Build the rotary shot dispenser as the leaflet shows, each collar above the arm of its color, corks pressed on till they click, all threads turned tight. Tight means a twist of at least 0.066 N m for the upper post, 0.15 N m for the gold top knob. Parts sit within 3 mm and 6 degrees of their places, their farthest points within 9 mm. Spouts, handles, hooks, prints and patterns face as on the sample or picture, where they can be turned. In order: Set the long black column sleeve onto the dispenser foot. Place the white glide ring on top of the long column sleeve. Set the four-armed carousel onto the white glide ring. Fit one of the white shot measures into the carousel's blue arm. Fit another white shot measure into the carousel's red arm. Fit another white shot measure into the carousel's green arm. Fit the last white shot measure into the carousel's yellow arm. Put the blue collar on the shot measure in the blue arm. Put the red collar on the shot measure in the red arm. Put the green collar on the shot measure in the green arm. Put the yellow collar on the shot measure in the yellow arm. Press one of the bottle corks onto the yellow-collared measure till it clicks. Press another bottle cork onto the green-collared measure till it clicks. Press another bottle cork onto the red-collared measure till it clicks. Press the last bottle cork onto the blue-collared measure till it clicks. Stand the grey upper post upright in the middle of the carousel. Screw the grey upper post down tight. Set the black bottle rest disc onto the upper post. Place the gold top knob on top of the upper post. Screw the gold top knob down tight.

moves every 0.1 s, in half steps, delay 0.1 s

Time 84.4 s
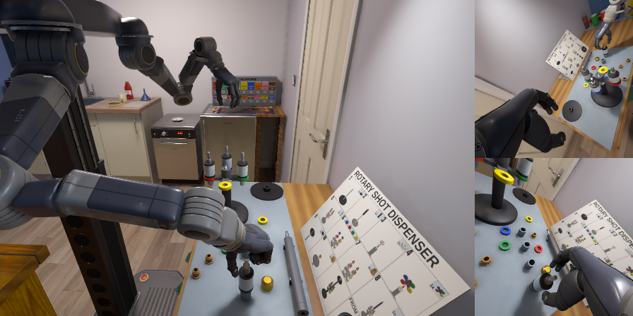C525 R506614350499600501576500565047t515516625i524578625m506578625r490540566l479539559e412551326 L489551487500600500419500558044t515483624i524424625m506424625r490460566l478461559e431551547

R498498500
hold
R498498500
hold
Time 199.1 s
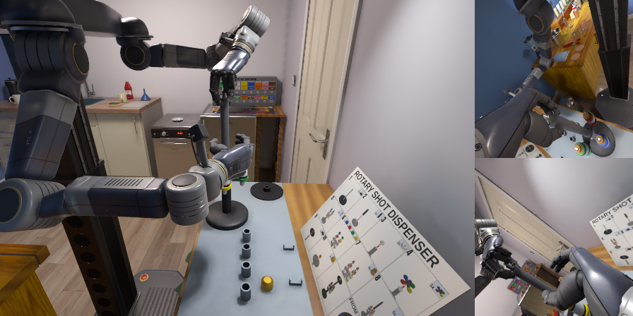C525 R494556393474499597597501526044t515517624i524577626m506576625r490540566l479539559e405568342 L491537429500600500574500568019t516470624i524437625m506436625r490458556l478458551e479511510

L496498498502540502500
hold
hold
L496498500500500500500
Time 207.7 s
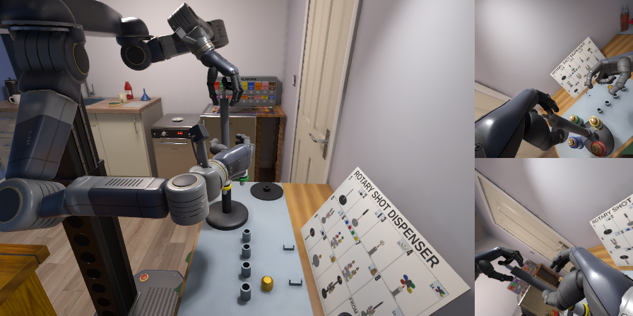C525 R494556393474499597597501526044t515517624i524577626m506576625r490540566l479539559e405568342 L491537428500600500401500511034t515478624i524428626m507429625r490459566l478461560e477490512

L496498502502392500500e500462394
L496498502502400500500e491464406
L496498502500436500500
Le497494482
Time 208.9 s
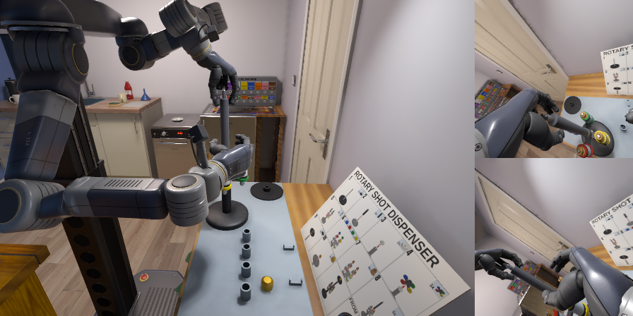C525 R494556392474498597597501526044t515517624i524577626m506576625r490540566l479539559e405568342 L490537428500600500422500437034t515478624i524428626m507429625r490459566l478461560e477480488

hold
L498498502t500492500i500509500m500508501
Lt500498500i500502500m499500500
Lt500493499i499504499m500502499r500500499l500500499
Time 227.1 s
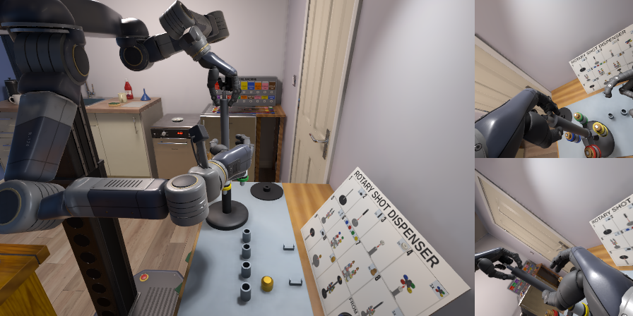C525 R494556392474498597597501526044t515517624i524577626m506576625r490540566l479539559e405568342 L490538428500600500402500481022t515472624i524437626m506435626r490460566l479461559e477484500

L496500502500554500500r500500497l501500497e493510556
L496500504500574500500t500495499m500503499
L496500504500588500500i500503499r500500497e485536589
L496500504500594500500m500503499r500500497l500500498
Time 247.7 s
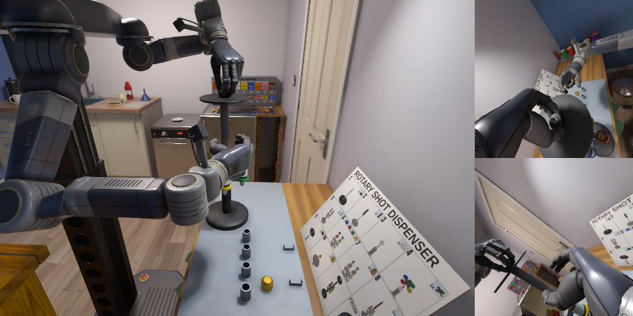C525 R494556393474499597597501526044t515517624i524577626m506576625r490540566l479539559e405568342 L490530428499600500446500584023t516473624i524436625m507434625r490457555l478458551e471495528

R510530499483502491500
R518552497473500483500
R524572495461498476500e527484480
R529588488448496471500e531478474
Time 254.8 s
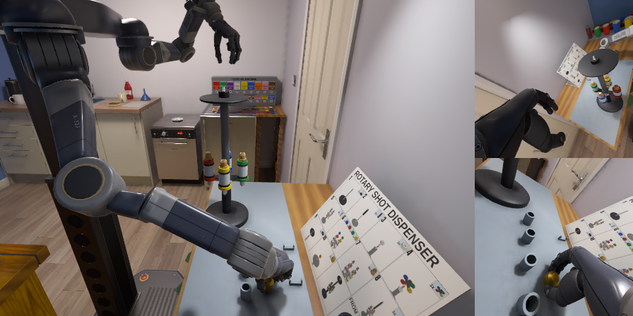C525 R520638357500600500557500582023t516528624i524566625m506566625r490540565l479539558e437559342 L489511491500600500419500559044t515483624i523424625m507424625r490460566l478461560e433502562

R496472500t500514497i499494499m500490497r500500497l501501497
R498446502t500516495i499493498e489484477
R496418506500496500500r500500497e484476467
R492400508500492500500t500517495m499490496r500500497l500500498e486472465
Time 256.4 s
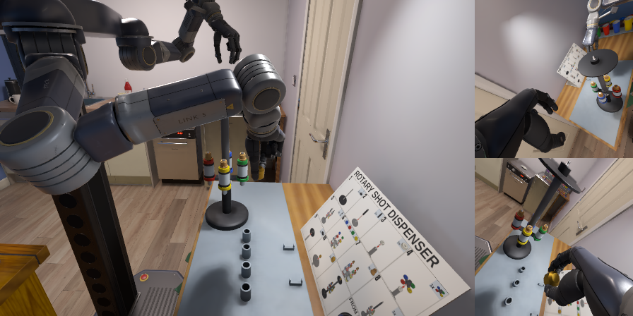C525 R512564376500600500521500598022t516528624i524564625m506566625r490542556l478542551e440532325 L489511490500600500419500559044t515483624i523424625m507424625r490460566l478461560e433502562

R473408556502470500500e543454514
R471412560500468500500e547454521
R472416566500466500500e552452529
R470422570500466500500e552456535
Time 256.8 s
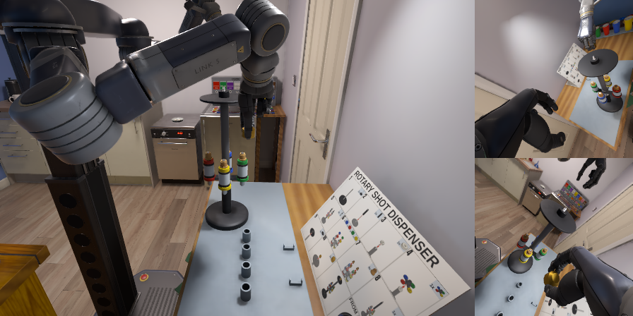C525 R506544388500600500498500600022t516528624i524564625m506566625r490542556l478542551e449522328 L489511490500600501419500559044t515483624i523424625m507424625r490460566l478461560e433502562

R468426574500464502500e552454541
R466432578500462502500e553458549
R464440580500462500500e551460553
R463448582502464500500
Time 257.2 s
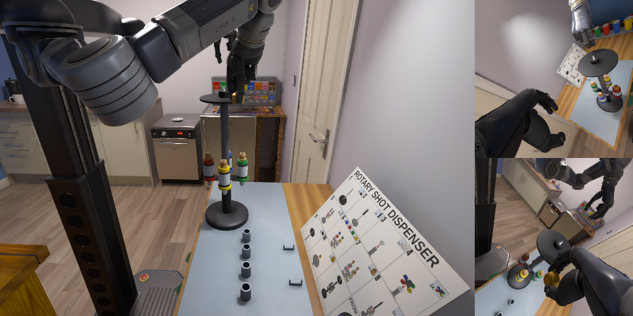C525 R500528405500600500470500596022t516528624i524564625m506566625r490542556l478542551e460512337 L489511491500600500419500559044t515483624i523424625m507424625r490460566l478461560e433502562

R463458584500464500500
R466474576500468500500
R471492562500474500500i499492498m499486494r500501499e527490549
R482506539502484500500e518496533
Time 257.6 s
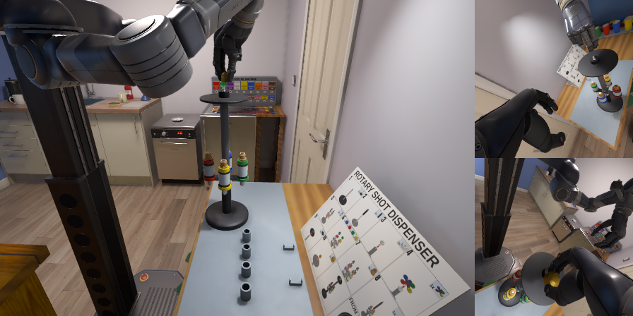C525 R492519423500600500446501584022t516528624i524564625m506566625r490542556l478542551e470506350 L489511491500600500419500559044t515483624i523424625m507424625r490460566l478461560e433502561

R491516515e507508512
R494516500500498500500e500512500
hold
R498502496
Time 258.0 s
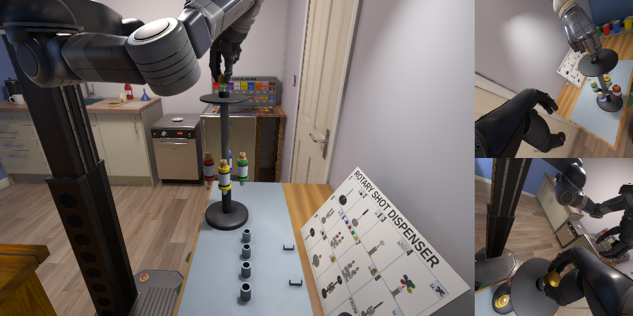C525 R490521428500600500440500580022t516528624i524564625m506566625r490543556l478542551e472506354 L489511491500600500419500559044t515483624i523424625m507424625r490460566l478461560e433502562

R498500498
hold
R498502498
R500508496
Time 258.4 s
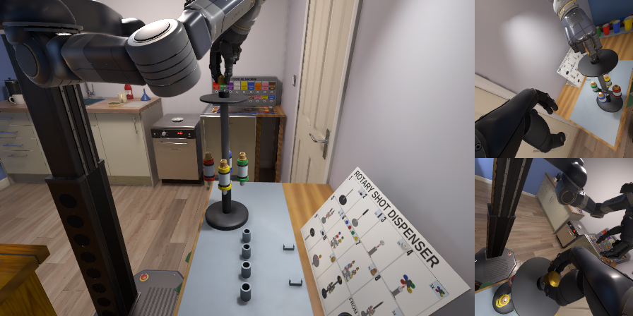C525 R490522428500600500439500580022t516528624i524564625m506566625r490543556l478542551e472506354 L489511491500600500419500559044t515483624i523424625m507424625r490460566l478461560e433502562

R500514494
R498514494
R498512496
R498506498
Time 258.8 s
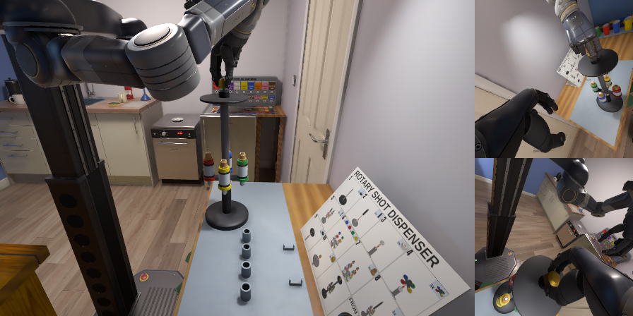C525 R490524428500600500439500580022t516528624i524564625m505566625r490543556l478542551e471508353 L489511491500600500419500559044t515483624i523424625m507424625r490460566l478461560e433502562

Rt500521493
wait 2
R498502496
R498504496500500500500
hold
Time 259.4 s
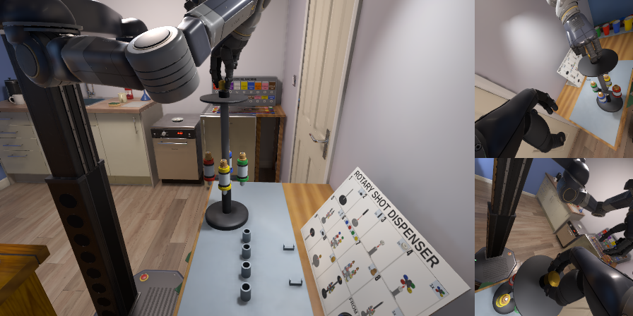C525 R490525428500600500439500580022t516528624i524564625m505566625r490543556l478542551e471509353 L489511491500600500419500559044t515483624i523424625m507424625r490460566l478461560e433502562

hold
R498500498500500500500
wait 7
R498502498500528500500t499520494i499494498m500488495
R498502496500558500500t498517495i499495499m501489496
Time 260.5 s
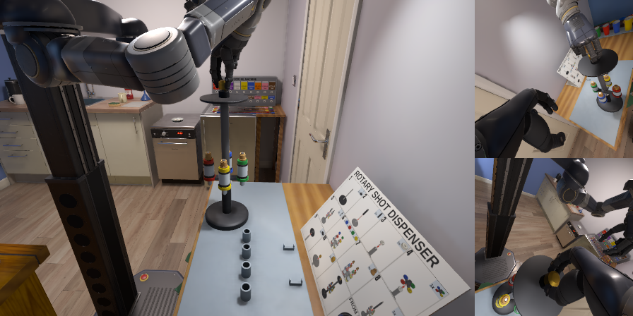C525 R490525428500600500439500580022t516528624i524564625m505565625r490543556l478542551e471509353 L489511491500600500419500559044t515483624i523424625m507424625r490460566l478461560e433502562

R498502496498580500500t498515496i499496499m501490497e462496438
R498504496498596500500t498514496i499497499m500491496
R498504496500604500500t499513497m499491497
R498504496500604500500t500512497e455458448
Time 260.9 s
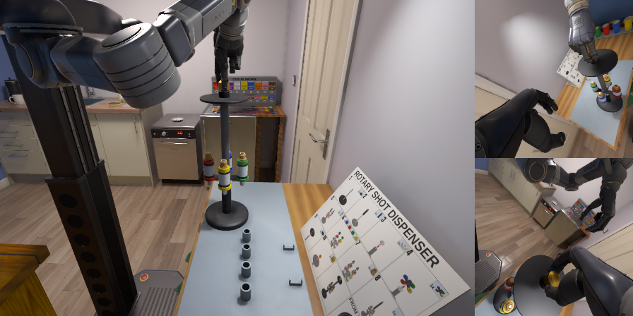C525 R490525428500600500491500600022t514528624i524564625m507566625r490543556l478542551e464508342 L489511491500600500419500559044t515483624i523424625m507424625r490460566l478461560e433502562

R498502498500602500500t501511497
R498504498500600500500i499497499m500491497
R498504496500600500500t500510497i499497500m500490497e499440514
R498504496498600500500e524456539
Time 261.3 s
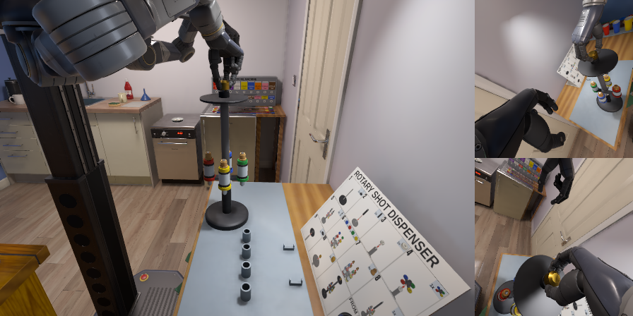C525 R490525428500600500562500578023t514528624i524565625m506567625r490543556l478542551e457496334 L489511491500600500419500559044t515483624i523424625m507424625r490460566l478461560e433502562

R498504498498602500500m500491498e544464564
R498504498500604500500m500491497e551466583
R498504496500604500500
R496502496498602500500t500511498
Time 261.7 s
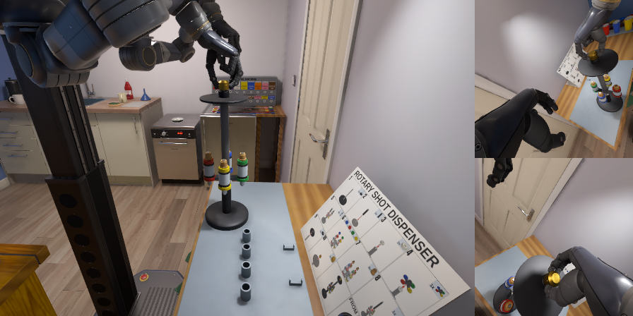C525 R490525429500600501599500514023t514527624i523565625m506566625r490543556l478542551e464488346 L489511491500600500419500559044t515483624i523424625m507424625r490460566l478461560e433502561

R496502496498570500500
R496502496498528500500
R494502494
R494502494500502500500 L496498494500500500500
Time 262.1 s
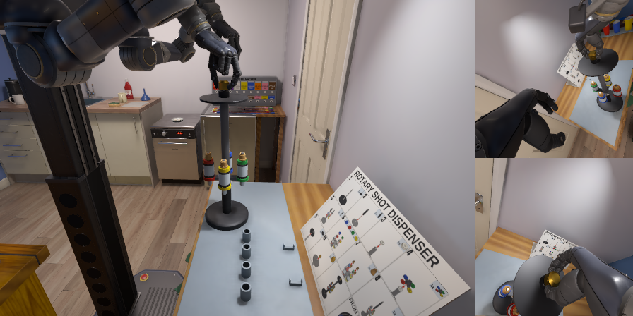C525 R491525429500600500594500465023t514527624i523564625m506566625r490543556l478542551e469481360 L489511491500600500419500559044t515483624i523424625m507424625r490460566l478461560e433502562

hold
hold
R496498498500500500500
hold
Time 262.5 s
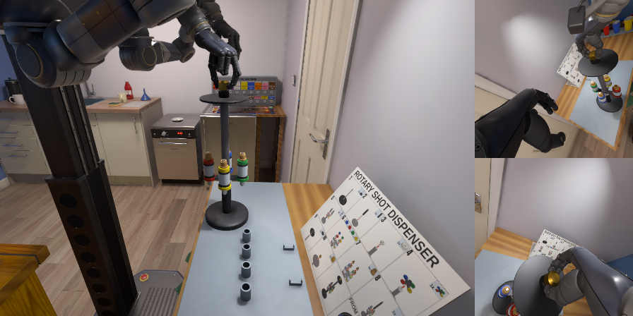C525 R491525429500600500593500464023t515527624i523565625m506566625r490543556l478542551e469481360 L489511491500600500419500559044t515483624i523424625m507424625r490460566l478461560e433502562

hold
L498498496
Rt501511497
R496502496t500505499i500499500m500496499
R496502496500498500500t500499500i500501500m500501500
R496502496500492502500t500498500i500502500m500502500
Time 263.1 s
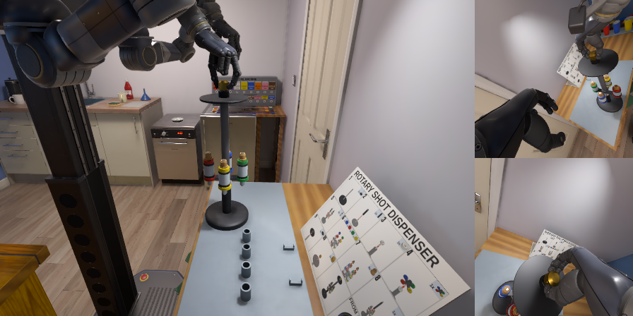C525 R491525429500600500593500464024t515527624i524565626m506566625r490543556l478542551e469481361 L489511491500600500419500559044t515483624i523424625m507424625r490460566l478461560e433502562

R496504496500480502500t500497500i500503500m500503500
R496502496500452500500t500496500i500504500m500503500
R496500496500418500500t500494500i500507500m500506500r500498502l500499502e476542423
R498498496502400500500r500499503l500499503
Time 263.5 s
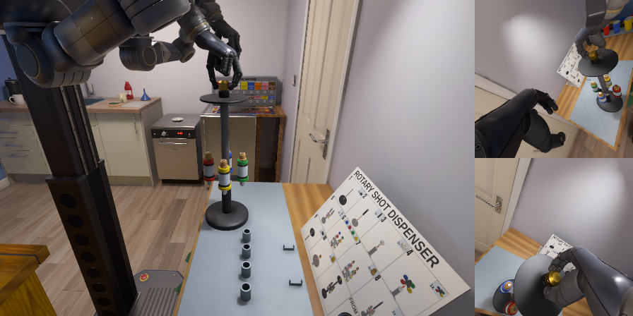C525 R490526429499600499600501491031t515524624i524569626m506570625r490543556l478542551e468484355 L489511491500600500419500559044t515483624i523424625m507424625r490460566l478461560e433502562

R498498496502396500500m500503500r500498507l501498506
R498498496502396500500i500501500l500500504e473586441
R498498498502396498500l500500502
R498498498500396498500r500500502l500500502
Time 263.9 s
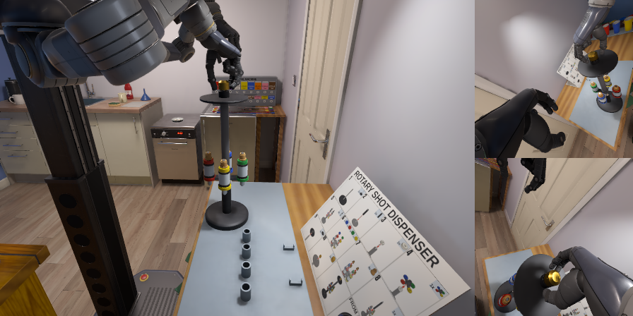C525 R490526428499600500577501564039t515520624i524574626m506574625r490540562l478540556e462500339 L489511490500600500419500559044t515483624i523424625m507424625r490460566l478461560e433502562

R498498500500396500500r500500502
R498498500500394500500r500500502e522544529
R498500498500392498500r500500502l500500502
R498500498500392498500r500500502
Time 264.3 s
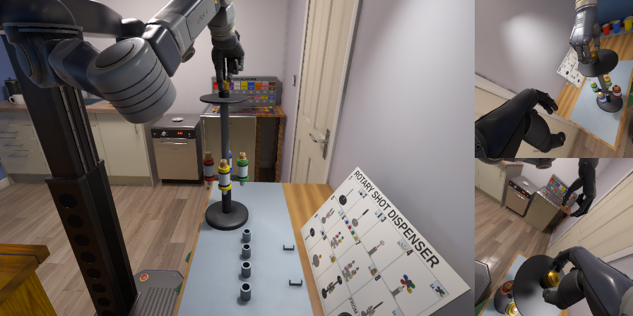C525 R490525428499600500509500600040t515520624i524574626m506574625r490540564l478540558e464514341 L489511491500600500419500559044t515483624i523424625m507424625r490460566l478461560e433502562

R498498500500390500500l501500501e542490568
R496500500500390500500l501499501e538448562
R496500500500390498500e527420557
R498496498502408498500e519420551
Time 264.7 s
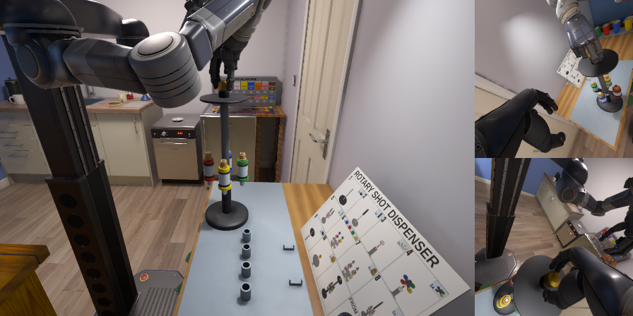C525 R490526428499600499432500574040t515520624i524574626m506574625r490540566l479539559e472511354 L489511491500600500419500559044t515483624i523424625m507424625r490460566l478461560e433502561

R498496498502452500500
R498500498500486500500
hold
hold
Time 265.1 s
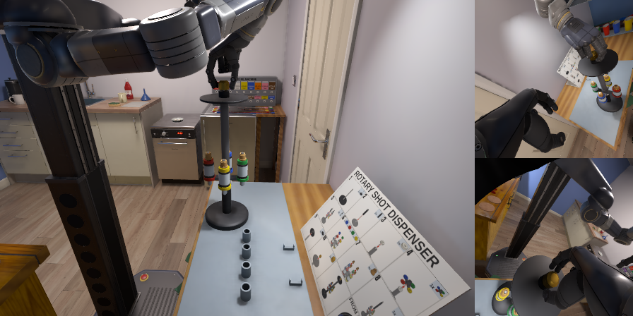C525 R490525428500600500412500548040t515520624i524574626m506574625r490540566l479539560e474501361 L489511491500600500419500559044t515483624i523424625m507424625r490460566l478461560e433502562

hold
R496498498
R496500496
hold
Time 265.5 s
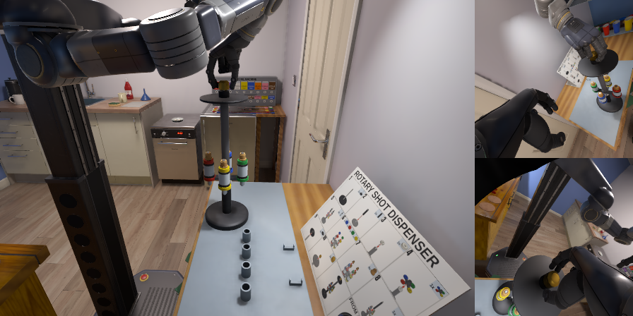C525 R490525428500600500412500548040t515520624i524574626m506574625r490540566l479539560e474501361 L489511491500600500419500559044t515483624i523424625m507424625r490460566l478461560e433502562

hold
Rt500503500i500497500m500498500e498488498
Rt500511500i500488500m500490500
R498498498500502500500t500512500i500488500m500489500e496484496
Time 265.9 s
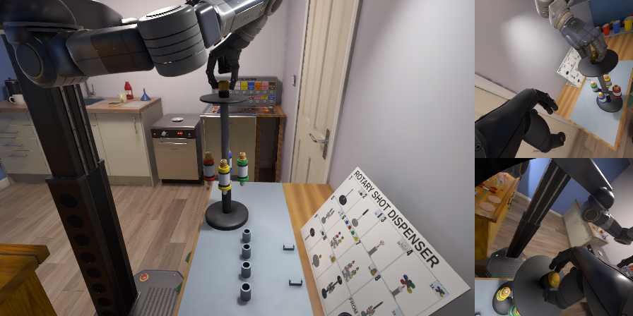C525 R490525428500600500412500548037t515521624i524573626m506573625r490540566l479539560e474500361 L489511491500600500419500559044t515483624i523424625m507424625r490460566l478461560e433502562

Rt500502500i500498500m500498500e496484496
R496498498500504500500t501505498i499499499m500500499r500500499l500500499
R496500498500508500500t501509497i499497498m500498498r500500497l500500497
R498500496500530500500t501512497i499495498m500495498l501500497
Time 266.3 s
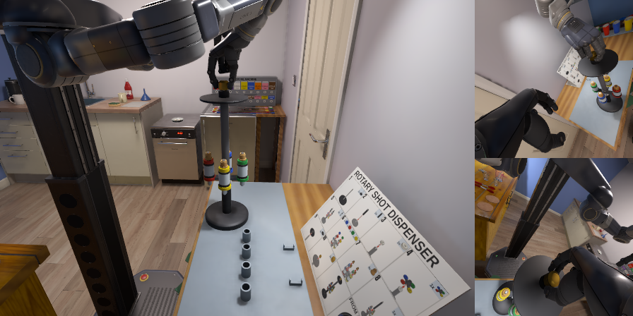C525 R490525428500600500414500551026t515526624i523567626m507568625r490540566l479539559e473497360 L489511491500600500419500559044t515483624i523424625m507424625r490460566l478461560e433502562

R498498496500554500500t501510498r500500497e477498451
R496498496500578498500t501510498i499494499r500500497l501501497
R496498498500596498500m499495499
R496498498502602500500r500500497
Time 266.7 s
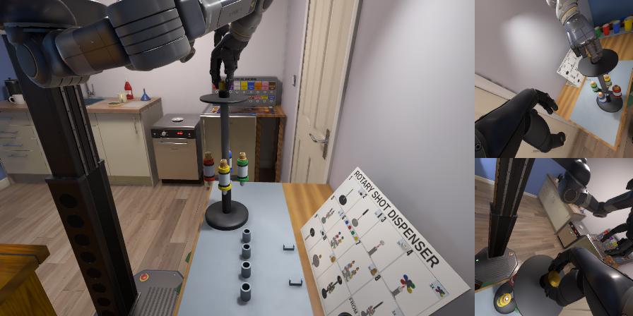C525 R490525428500600499446501584024t515528624i523566625m507568625r490540562l479540556e469497350 L489511491500600500419500559044t515483624i523424625m507424625r490460566l478461560e433502562

R498498496502602500500r500500497l500500498
R498500496500600500500e447476447
R498500498500600500500r500501497l500500498e466496466
R498500498500598498500e483502483
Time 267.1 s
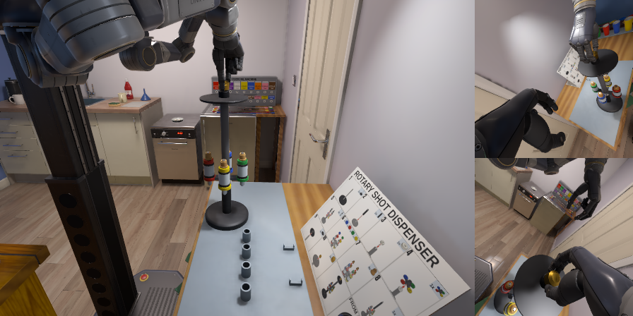C525 R490525428499600500519500598024t515528624i523566626m506568625r490540559l479540553e457493335 L489511491500600500419500559044t515483624i523424625m507424625r490460566l478461560e433502562

R498500496500594498500e502502504
R498500496498596500500r500501499l500501499e519494519
R500500498500598500500e532480540
R500500496500600500500e543474560
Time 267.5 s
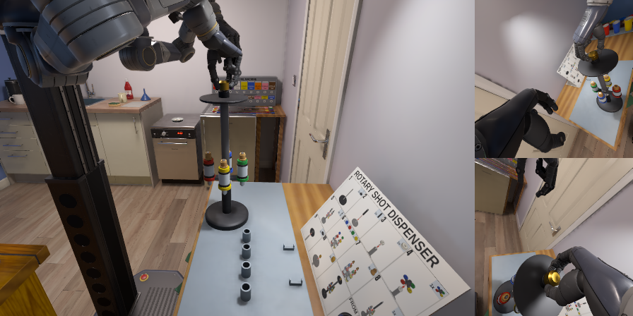C525 R490525428499600500579500561024t515528624i524567626m506568625r490541557l478540552e456493335 L489511491500600500419500559044t515483624i523424625m507424625r490460566l478461560e433502562

R498500496500602500500r499501499l500501499e546460577
R498500496500604500500e545454590
R498500496500604500500
R498498496498578500500
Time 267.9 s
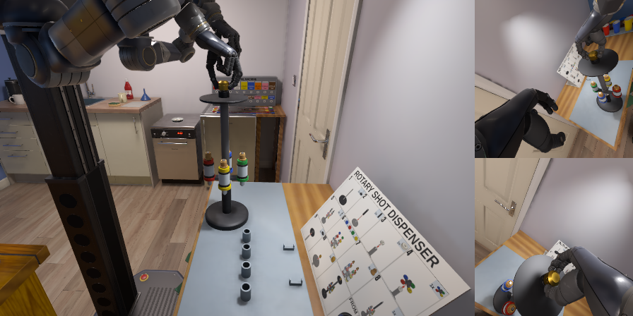C525 R490525428500600501599500489024t516528624i524566626m506567625r490542556l478542551e466485350 L489511491500600500419500559044t515483624i523424625m507424625r490460566l478461560e433502561

R498498494498536500500
hold
hold
hold
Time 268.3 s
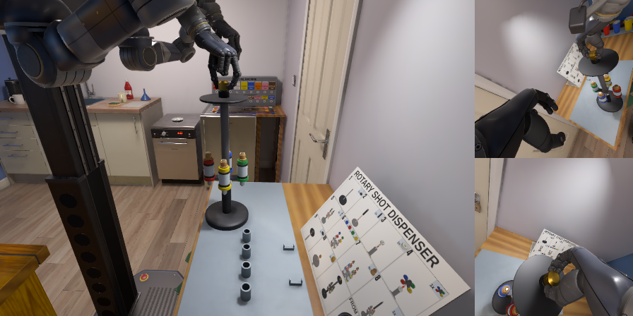C525 R490525428500600500593500464024t516527624i524566626m506567625r490542556l478542551e469481360 L489511491500600500419500559044t515483624i523424625m507424625r490460566l478461560e433502561

R498500496500500500500t498510497r500501500
hold
hold
hold
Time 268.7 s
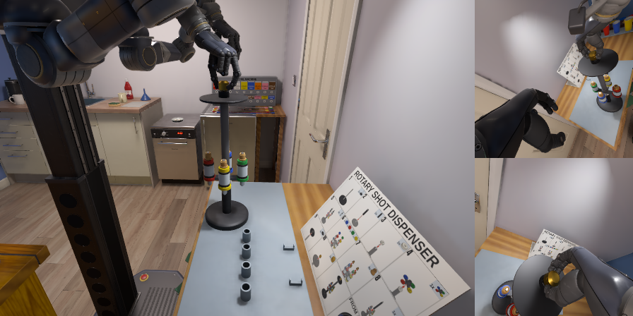C525 R491525428500600500593500463024t515527624i524566626m506566625r490543556l478542551e469481360 L489511491500600500419500559044t515483624i523424625m507424625r490460566l478461560e433502561

hold
R498500496500500500500
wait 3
Rt499507498i500497499m500498499
R496498494502494502500t500502500i500499500m500499500
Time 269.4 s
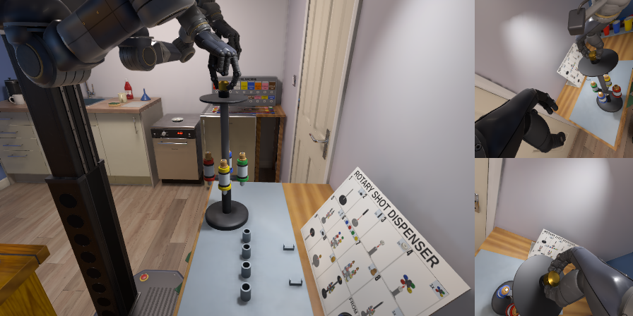C525 R491526428501600500593499463024t515527624i524566625m506566625r490543556l478542551e469481361 L489511491500600500419500559044t515483624i523424625m507424625r490460566l478461560e433502561

R496498494502484502500t500499500i500501500m500501500
R496500496500470500500t500498500i500502500m500503500
R496500496500438500500t499497500i500504500m500504500
R496500496500406502500t500495500i500507500m500506500r500500501l500500501e471554413
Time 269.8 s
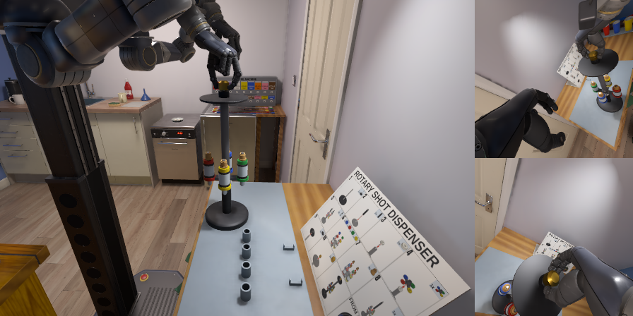C525 R490526428500600500598500480028t515525624i524568626m506568625r490543556l478542551e468483357 L489511491500600500419500559044t515483624i523424625m507424625r490460566l478461560e433502561

R496498496502394500500t500495500r500499502l500498504
R496498496502394500500r500498506l500499503
R498498498502396500500i500501500r500499504l501498505e477590451
R500498500502396500500m501501500r500497504l501500503
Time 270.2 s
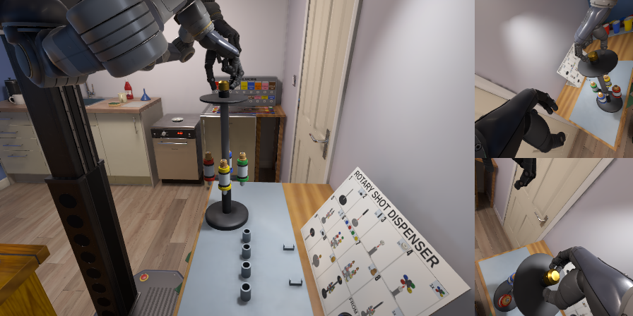C525 R490526427499600499584501554039t515520624i524574626m506573625r490541560l478540554e463497340 L489511490500600500419500559044t515483624i523424625m507424625r490460566l478461560e433502562

R500498502502394498500r500498503l500500503
R498498502502392498500r500499503l500500502e515554521
R496500500500390498500r500500502
R496500498500390498500r500500502l501500501
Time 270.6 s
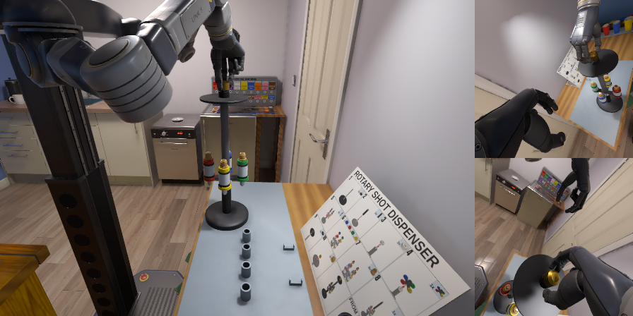C525 R490525428499600500519500598039t515520624i524574626m507574625r490539564l478540558e463513340 L489511491500600500419500559044t515483624i523424625m507424625r490460566l478461560e433502562

R498500498500390500500r500500502l501500501
R498500500500390500500r500501501e542472568
R496500500500390498500r500501501e533428556 Le504500498
R498498498500394498500l500499501e525406557
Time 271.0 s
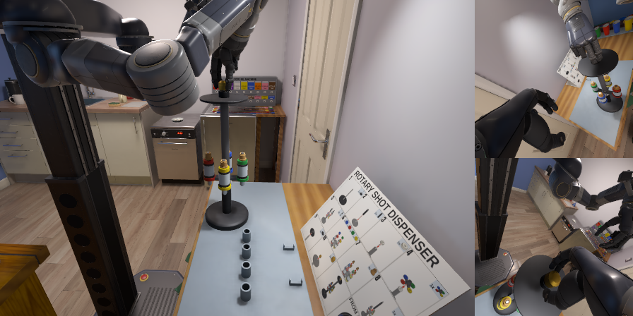C525 R490526428499600500440500580039t515520624i524574626m507574625r490540566l479540559e471514353 L489511491500600500419500559044t515483624i523424625m507424625r490460566l478461560e433502562

R498496498502430500500e517434545
R496496498502472500500
hold
hold
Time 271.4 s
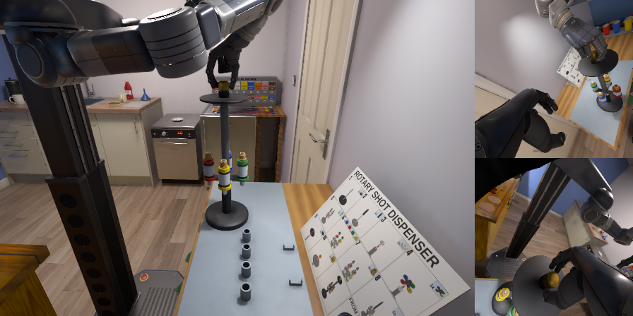C525 R490525428499600500412499548039t515520624i524574626m507574625r490540566l479539560e474500361 L489511491500600500419500559044t515483624i523424625m507424625r490460566l478461560e433502562

hold
hold
Rt500506500i500492499m500494500e498492498
R498500500500502500500t500512500i500487499m500489500
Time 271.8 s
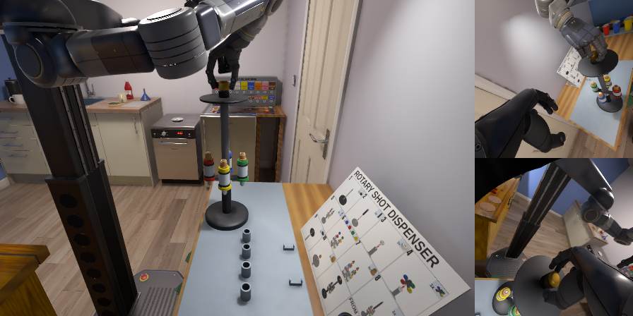C525 R490525428499600500412499548039t515520624i524574626m507574625r490540566l479539560e474501361 L489511491500600500419500559044t515483624i523424625m507424625r490460566l478461560e433502562

Ri500489500m500489500e496482496
R496498496500502500500t500502500i499500500m499500500
R496498496500504498500t501505498i499500499m499501499r500500498l500501498
R498500498500508500500t501510497i499498498m500499498r500500497l501500497
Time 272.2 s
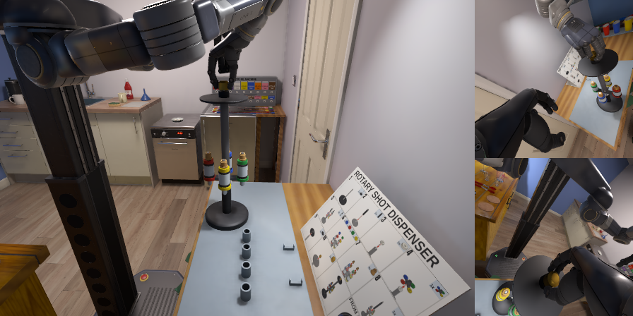C525 R490525428500600500413500550027t515525625i524566626m506567626r490540566l479539560e473497360 L489511491500600500419500559044t515483624i523424625m507424625r490460566l478461560e433502562

R498500498500528500500m500497498l501501497
R496498498500554500500t501510498i499494499m500495499r500500497l501501497e477494451
R494498496500580500500r500500497
R494498496500596498500l500500498
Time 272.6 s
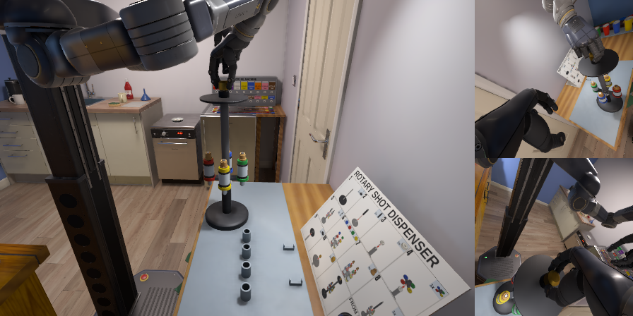C525 R491525428499600499432500573024t515527624i524566625m506567624r490540562l479540556e471497354 L489511491500600500419500559044t515483624i523424625m507424625r490460566l478461560e433502562

R496498498500602498500r500500497l500500498
R498498498502602500500t503510498l500500498
R498500498502598500500e449480449
R496500498500596500500r500501497l500501498e468498468
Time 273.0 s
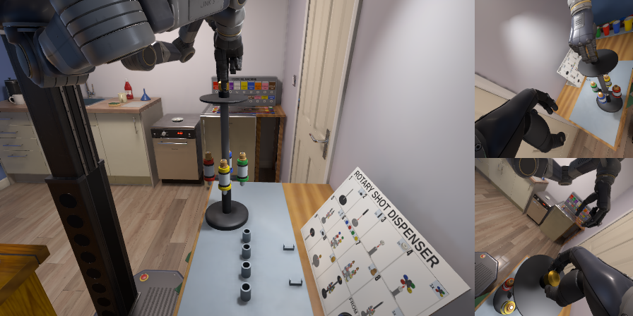C525 R490525428499600500501500600024t514527624i523566625m506567625r490540559l479540553e459494338 L489511491500600500419500559044t515483624i523424625m507424625r490460566l478461560e433502562

R496500498500594500500e485506485
R498500498500594500500e500504498
R498500498498596500500e519496519
R498500498498598498500i499493499r500501499l500501499e532482538
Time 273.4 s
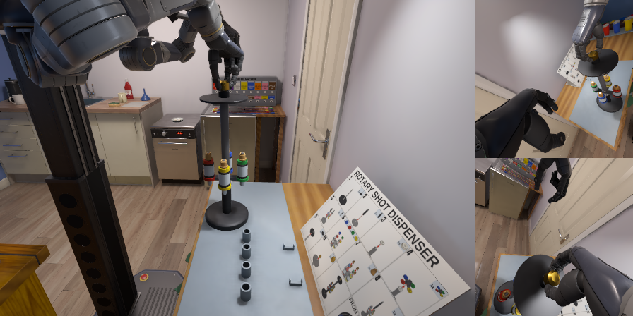C525 R490525428499600500566500575024t515528624i523567625m506567625r490541557l478541552e455494333 L489511491500600500419500559044t515483624i523424625m507424625r490460566l478461560e433502562

R498500498498600498500e543472558
R498500498498602500500e548460575
R498500498500604500500t501509498i499493498r499502499e547456589
R498500498500604500500
